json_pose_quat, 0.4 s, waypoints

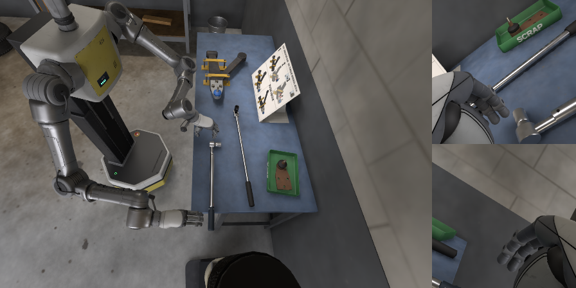R 675 -461 97, 64 22 -74, 74 9 67, 54, tips 13 16 134, 25 86 135, 7 86 135, -11 86 131. L 612 -50 104, 1 0 -100, -96 -29 -1, 64, tips 12 -10 134, 25 -91 135, 7 -91 135, -11 -92 131. Base. Camera 746 -612 1025, -7 50 -87, 97 25 7
{"right": {"position": [0.675, -0.461, 0.097], "rotation": [0.187, 0.599, 0.714, 0.309], "gripper": 0.054, "thumb": [0.013, 0.016, 0.134], "index": [0.025, 0.086, 0.135], "middle": [0.007, 0.086, 0.135], "ring": [-0.011, 0.086, 0.131]}, "left": {"position": [0.612, -0.050, 0.104], "rotation": [0.001, -0.804, 0.595, -0.005], "gripper": 0.064, "thumb": [0.012, -0.010, 0.134], "index": [0.025, -0.091, 0.135], "middle": [0.007, -0.091, 0.135], "ring": [-0.011, -0.092, 0.131]}, "base": [0.000, 0.000, 0.000]}

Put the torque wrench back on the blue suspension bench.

{"right": {"position": [0.628, -0.466, 0.145], "rotation": [0.186, 0.598, 0.715, 0.312], "ring": [-0.011, 0.086, 0.132]}, "left": {"position": [0.589, -0.022, 0.115], "rotation": [0.001, -0.807, 0.591, 0.000], "thumb": [0.012, -0.011, 0.134], "middle": [0.007, -0.091, 0.136], "ring": [-0.011, -0.091, 0.131]}}
